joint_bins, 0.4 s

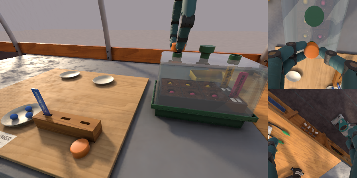R joints -49 68 86 126 -76 109 53, 166 -523 224, 0 0 -100, -71 70 0, 126, tips 0 -75 146, 12 74 147, -12 74 147. L joints 110 40 -74 89 -83 91 -101, 495 21 170, 0 0 -100, -99 -12 0, 21, tips 0 20 145, 12 -18 146, -12 -18 146. Torso joints 441. Base. Head 18 29. Camera 191 28 207, 83 27 -48, 31 -95 0

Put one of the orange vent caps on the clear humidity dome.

128 128 128 128 128 128 128 255 128 128 128 128 128 128 128 128 128 126 126 126 128 126 126 128 12 128 128 128 128 128 128 128 128 128 128 128 128 128 128 128
